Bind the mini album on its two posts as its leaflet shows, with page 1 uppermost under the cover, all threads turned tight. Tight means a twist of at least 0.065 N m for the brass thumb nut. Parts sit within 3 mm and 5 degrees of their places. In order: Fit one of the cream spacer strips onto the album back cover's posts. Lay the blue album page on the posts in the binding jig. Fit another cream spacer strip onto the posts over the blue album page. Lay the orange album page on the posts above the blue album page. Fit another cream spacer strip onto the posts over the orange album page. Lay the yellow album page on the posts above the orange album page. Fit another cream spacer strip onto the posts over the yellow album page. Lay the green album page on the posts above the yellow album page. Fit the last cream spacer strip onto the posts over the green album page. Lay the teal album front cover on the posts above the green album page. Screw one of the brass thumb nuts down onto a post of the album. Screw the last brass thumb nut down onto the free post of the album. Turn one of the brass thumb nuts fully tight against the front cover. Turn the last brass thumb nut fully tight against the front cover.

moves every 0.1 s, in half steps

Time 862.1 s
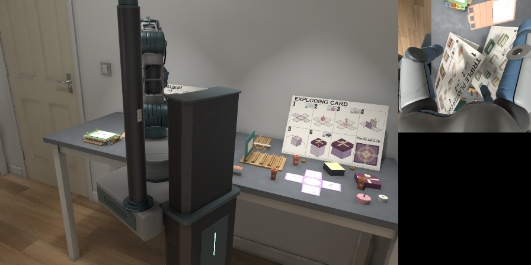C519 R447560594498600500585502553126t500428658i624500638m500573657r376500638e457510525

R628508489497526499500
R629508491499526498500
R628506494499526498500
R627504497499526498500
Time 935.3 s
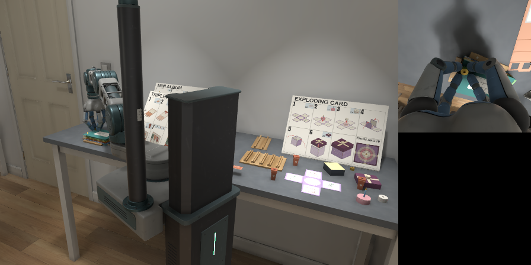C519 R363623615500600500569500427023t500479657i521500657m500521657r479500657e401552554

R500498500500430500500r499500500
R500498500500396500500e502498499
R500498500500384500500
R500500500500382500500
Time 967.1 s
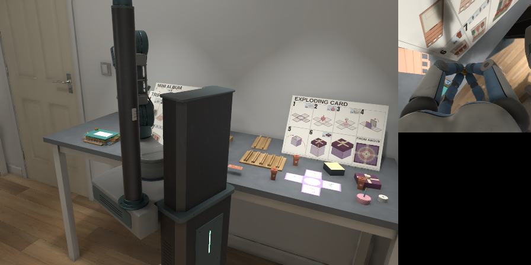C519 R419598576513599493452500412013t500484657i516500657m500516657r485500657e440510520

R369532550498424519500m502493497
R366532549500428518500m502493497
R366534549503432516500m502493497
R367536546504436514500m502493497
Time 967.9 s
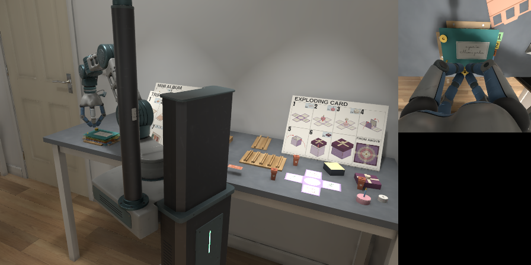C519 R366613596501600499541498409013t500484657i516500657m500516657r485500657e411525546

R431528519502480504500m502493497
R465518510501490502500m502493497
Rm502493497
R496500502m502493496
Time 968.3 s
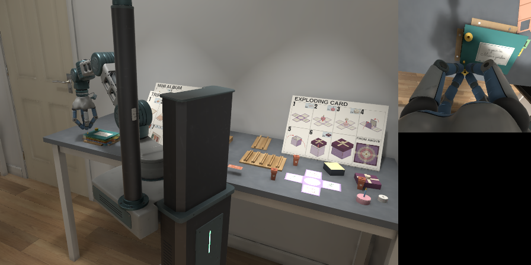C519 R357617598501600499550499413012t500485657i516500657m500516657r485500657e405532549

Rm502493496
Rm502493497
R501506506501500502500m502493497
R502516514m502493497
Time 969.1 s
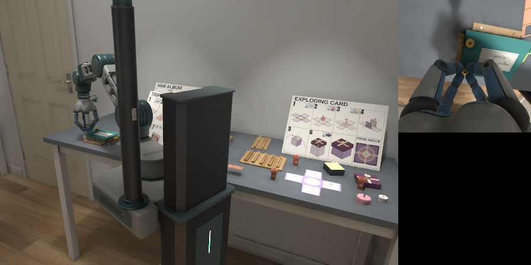C519 R357621601500600500550500413012t500485657i516500657m500516657r485500657e404534551

R500506500m502493497
R500504500m502493497
R500504500m502493497
R500504500m502493497
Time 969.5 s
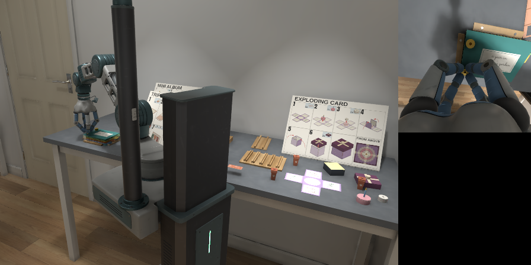C519 R357622601499600500550500413012t500485657i516500657m500516657r485500657e404534552

R500504500m502493496
Rm502493496
Rm502493496r507500496
R500500500m502493497
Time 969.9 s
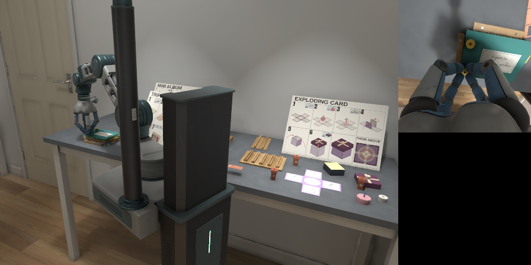C519 R357623601500600500550500413012t500485657i516500657m500516657r485500657e404534552

Rm502493497
Ri492500496m502493497
R500502500m502493497
R500504500500508500500m502493497
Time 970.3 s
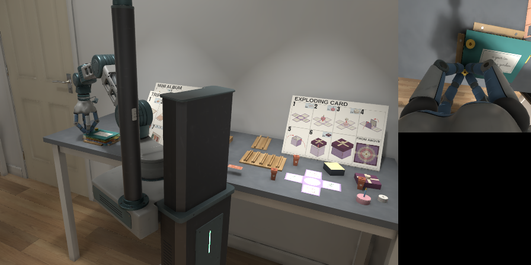C519 R357623601500600500550500413012t500485657i516500657m500516657r485500657e404534552

R500502500500548500500m502493497
R500500500500592500500m502493497
R500500500499616498500m502493497
R500500500499620498500m502493497
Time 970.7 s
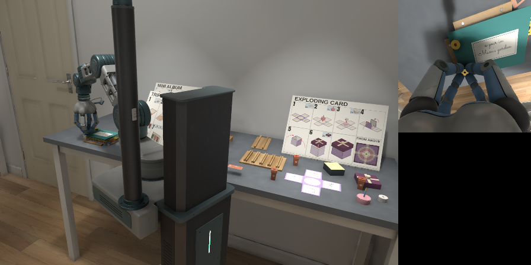C519 R357623601500600500496500400012t500485657i516500657m500516657r484500657e403534551

R500500500500618500500m502493497
R500500500502618499500m502493497
R500500500500620500500m502493497
R500500500500620500500m502493497
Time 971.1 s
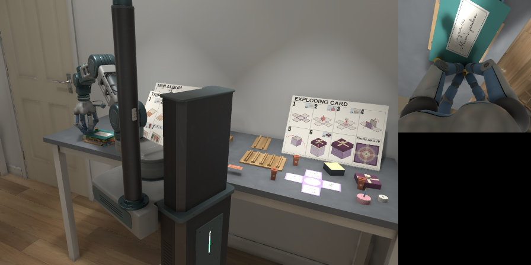C519 R357623601500600500421500439012t500485657i516500657m500516657r484500657e401534549

R502500499500618500500m502493497
R502500499499618498500m502493497
R502500499499620498500m502493497
R500500500500620500500i491500496m502493497
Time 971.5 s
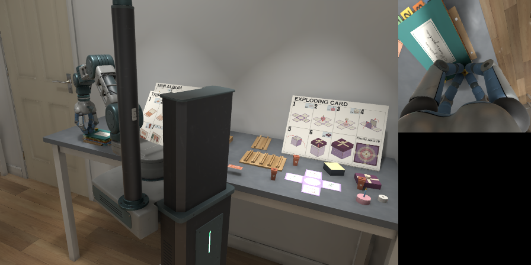C519 R357623601500600500402500521012t500485657i516500657m500516657r484500657e399535548

R500500500500618500500t500503499i492500496m502492497e490504487
R500500500500618500500m502493497
R499500498500620500500m502493497
R499500498500620500500i491500496m502493497
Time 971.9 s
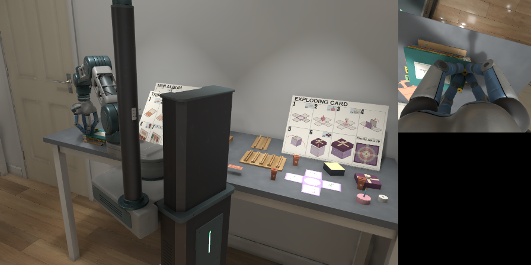C519 R357623601500600500453500589013t500484657i516500657m500516657r484500657e397536546

R499500498500618500500m502493496
R499500498500618500500i492500496m502493496
R500500500500620500500m502493496
R500500500500620500500m502493497r507500497
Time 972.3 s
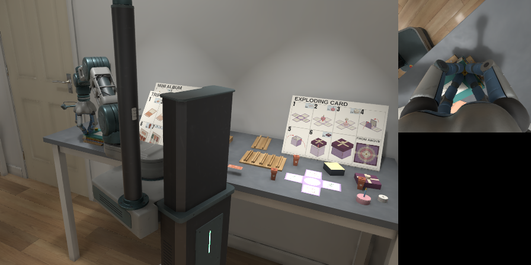C519 R357623601500600500538500593012t500484657i516500657m500516657r484500657e396537544

R500500500500618500500m502493497
R500500500500618500500m502493497
R500500500500620500500m502493497
R500500500502620499500m502493497
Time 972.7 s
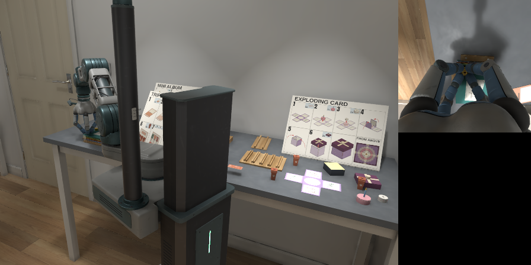C519 R357623601500600500595500530013t500484657i516500657m500516657r484500657e395538543

R498500501502620499500t500504498m502493497e489514492
R498500501500620500500t500503499i494500497m501495498r506500498
R500500500500620500500t500501500i498500499m500498499r502500499
R501500502500612500500t500499500i501500500m500501500r499500500
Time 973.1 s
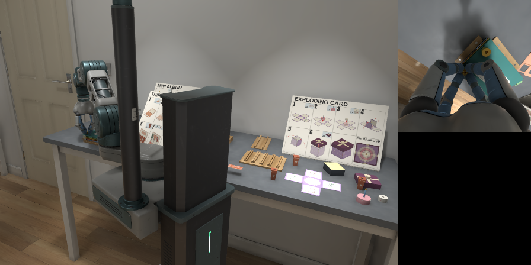C519 R357623601500600500584500446013t500484658i516500657m500516657r484500658e394540542

R501500502500570500500t500497500i503500500m500503500r497500500e496512495
R500500500500526500500t500495500i505500500m500504500r495500500
R500500500i504500500
Rt500497500
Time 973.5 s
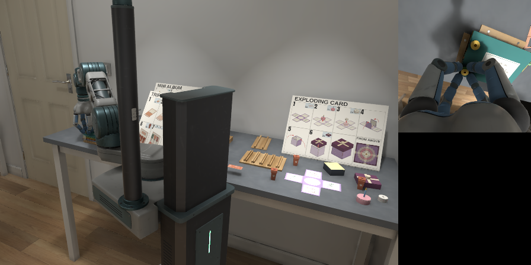C519 R357623601500600500563500422021t500480658i520500657m500520657r480500658e394542541

hold
R500500500500474500500m500501500
R500498500500428500500i501500500
R500498500500394500500
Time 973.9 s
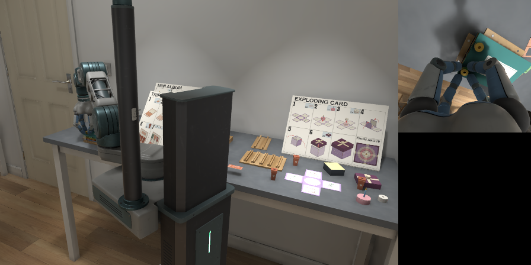C519 R357623601500600500580500440024t500478658i521500657m500521657r478500658e394541542

R500498500500384500500
R500498500500382500500
R500500500500380500500
R500500500500380500500
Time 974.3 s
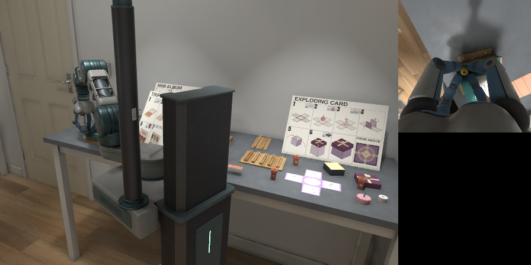C519 R357623601500600500599500510024t500478658i522500657m500522657r478500658e395539543

R500498500500382500500
R500498500500382500500
R500500500498382501500e504498503
R502500499498382501500
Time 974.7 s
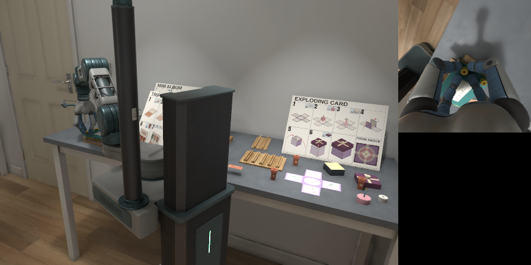C519 R357623601500600500556500583024t500478658i522500657m500522657r478500658e396538544

R502500499500382500500
R501500502500382500500
R501500502500382500500
R500500500500380500500
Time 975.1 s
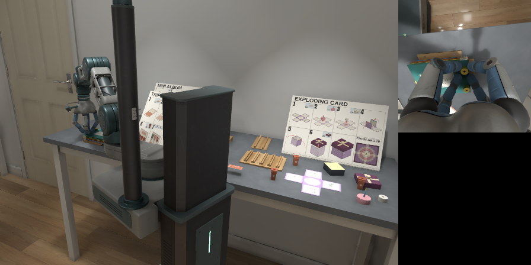C519 R357623601500600500463500593024t500478658i522500657m500522657r478500658e397536545

R499500498500380500500
R500500500500382500500
R500500500500382500500
R500498500500382500500
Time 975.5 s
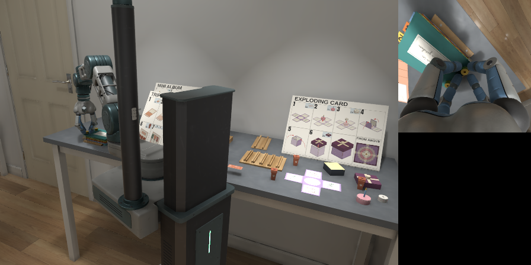C519 R357623601500600500405500531024t500478658i522500657m500522657r478500658e398535547

R500500500500382500500
R502500499500382500500
R502500499500382500500
R500500500500382500500
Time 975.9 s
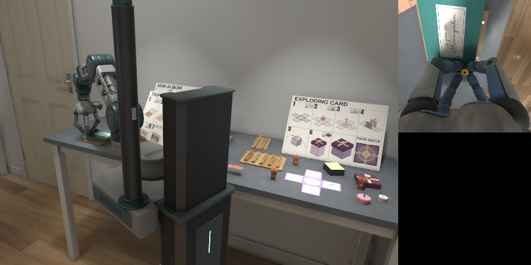C519 R357623601500600500415500448024t500478658i522500657m500522657r478500658e400534548

R498500501500382500500
R500500500500380500500
R500498500500380500500e505500502
R500500500500382500500t500505500i496500500m500495500r505500500
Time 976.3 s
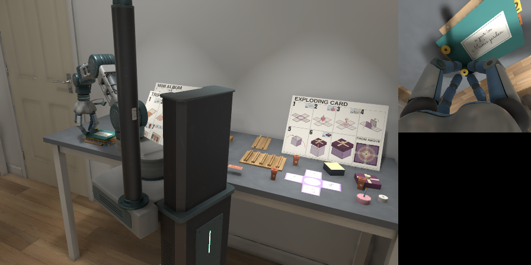C519 R357623601500600500485500401024t500478658i522500657m500522657r478500658e402534550

R500502500500382500500
R501502502500408500500t500505500i496500500m500495500r505500500
R501500502501454502500t500505500i496500500m500495500r506500500
Rt500501500i496500501m500499500r501500500
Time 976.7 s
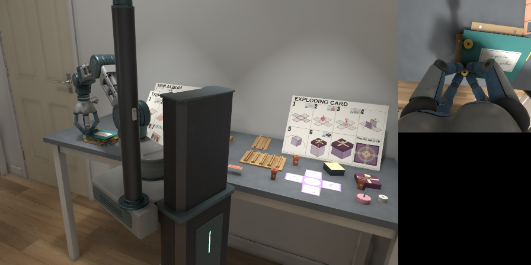C519 R357623601500600500545500411016t500483658i518500657m500518658r482500658e403534551

Ri496500500r500500499
Rt500504498i497500498m500494497r506500497
R500502500499508498500t500506497i496500497m500492496r510500496
R499500498500548500500
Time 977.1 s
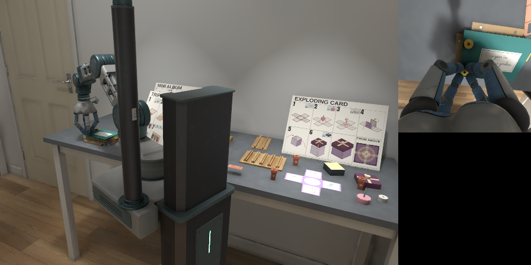C519 R357623601500600500545500411014t500484658i516500657m500517658r483500658e403534551

R502500499500592500500t500505498r508500497
R502500499500614500500i495500498m500492497
R502500499500618500500t500505498i494500497r509500496
R500500500500618500500t500506498m500491496
